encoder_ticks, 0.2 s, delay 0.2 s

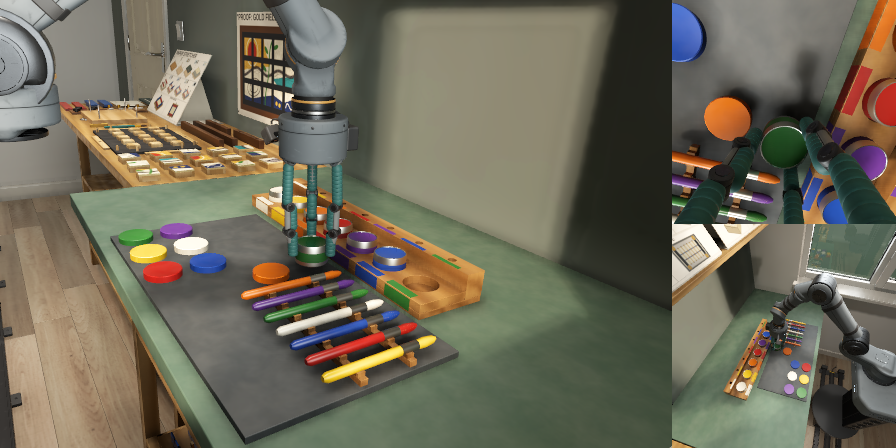R joints 18 -10 39 106 -9 39 12, 586 -97 851, 3 1 -100, 52 85 2, 50. Torso joints 736. Base. Camera 183 -732 1158, 54 77 -34, 83 -56 5
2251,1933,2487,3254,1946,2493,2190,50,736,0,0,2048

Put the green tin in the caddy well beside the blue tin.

2281,1959,2496,3082,1890,2688,2083,41,736,0,0,2048
